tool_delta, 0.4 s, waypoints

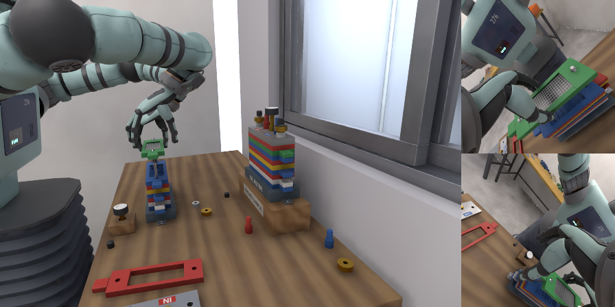R -172 138 594, 0 100 1, -97 1 -26, 71, tips 13 -2 104, 20 81 105, 6 81 105. L -227 190 756, 0 100 -1, 97 0 25, 53, tips 13 -7 105, 20 -73 105, 6 -73 105. Base. Camera 1180, -1 28 96, 100 5 0

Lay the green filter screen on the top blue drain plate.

R500500500500500500500t500499500i500500500m500499500 L500500545500500500484t502469494i499514499m499515497 B500500500
